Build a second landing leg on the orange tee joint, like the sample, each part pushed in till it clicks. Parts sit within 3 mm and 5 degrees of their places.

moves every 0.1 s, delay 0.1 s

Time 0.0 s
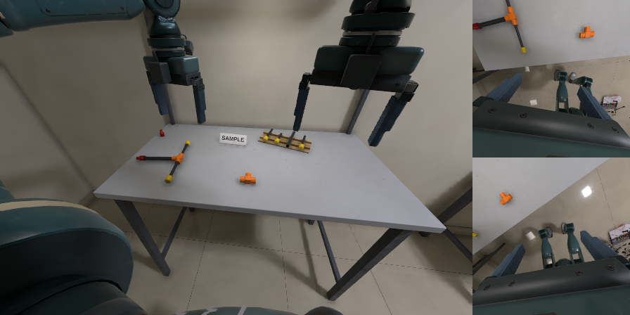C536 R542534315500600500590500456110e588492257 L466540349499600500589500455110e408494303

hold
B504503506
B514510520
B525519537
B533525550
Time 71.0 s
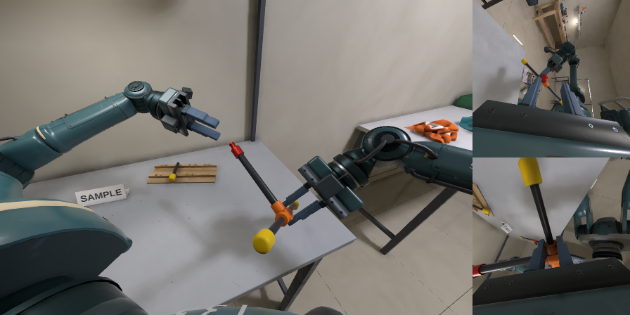C536 R526577304431570484555538426022e613532257 L487542338589525462504413452040e389548305

R517532518501509466500 L497494502e500496501
R518529518502510465500 L496495502e499495499
R517528515504510467500 L493496502501500499500
R515530512505509470500 L492497503
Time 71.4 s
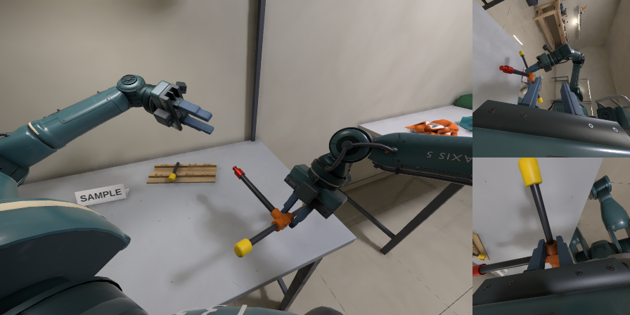C536 R532590310466594491558513419022e602520264 L486540339589525462504413452040e389546305

R510534507504506480500 L495497503500500500500
R504536503502503491500 L498498501
R502530500
R500520500
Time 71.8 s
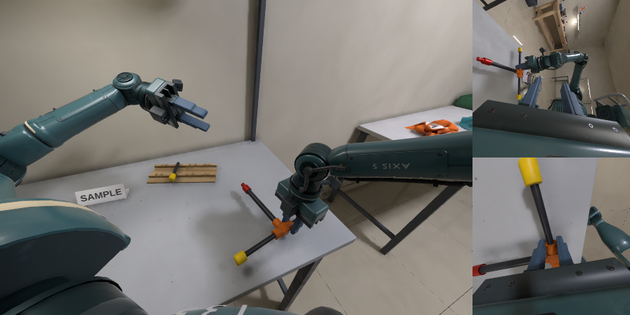C536 R536606314497600498551500414022e590519273 L483539340589525462503413451040e389546305

R499511500
R499505499500500500500
hold
hold
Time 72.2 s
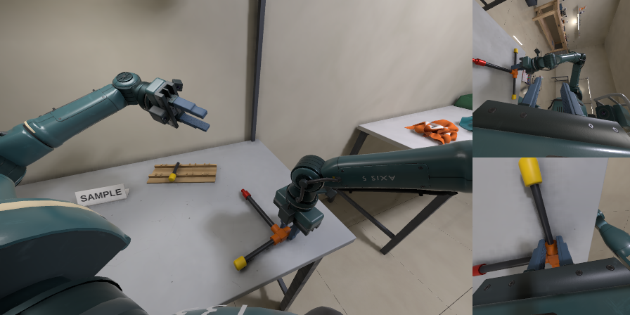C536 R536610314497600498551500414022e589520273 L483539340589525462503413451040e389546305

R500501499500500500527
R500500500
hold
hold
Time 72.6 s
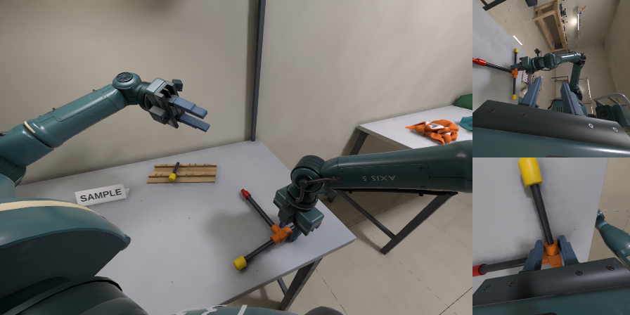C536 R536610314497600498551500414041e589520273 L483539340589525462503413451040e389546305

R500497499
R500494500
R500484500
R500474500e502484493
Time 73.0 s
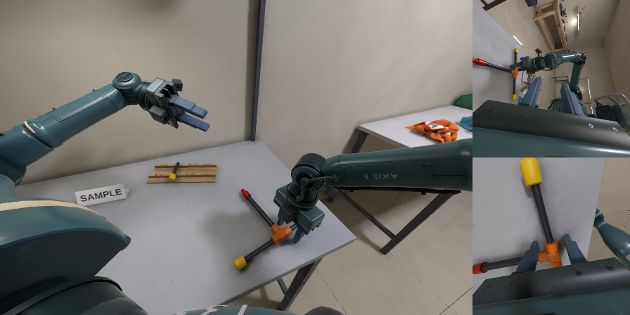C536 R536607314497600498551500414049e590518272 L483539340589525462503413451040e389546305

R500463500e501479491
R500458500e502478489
R500462500
R500471500
